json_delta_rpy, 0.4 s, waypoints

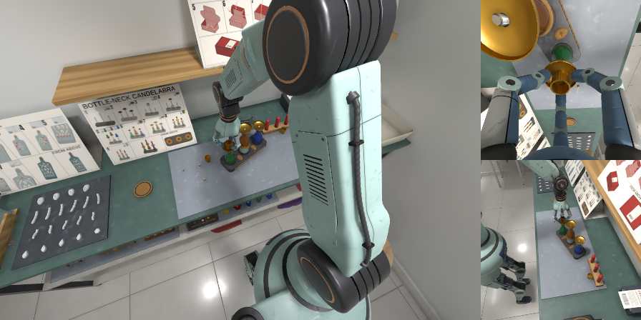R 478 75 175, 4 4 -100, -80 60 -1, 35, tips 0 -26 147, 22 13 146, -22 13 146. Base. Head -20 57. Camera 36 186 746, 51 -19 -84, -35 -94 0

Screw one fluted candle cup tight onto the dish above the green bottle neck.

{"arm": {"position": {"x": 0.2, "y": 0.3, "z": -0.1}, "rotation": {"roll": -1.5, "pitch": -1.1, "yaw": 30.6}, "grip": 0.18, "thumb": {"thumb_x": 0.0, "thumb_y": 7.0, "thumb_z": -0.1}, "index": {"index_x": -3.0, "index_y": -2.0, "index_z": 0.0}, "middle": {"middle_x": 4.0, "middle_y": -2.0, "middle_z": 0.0}}}
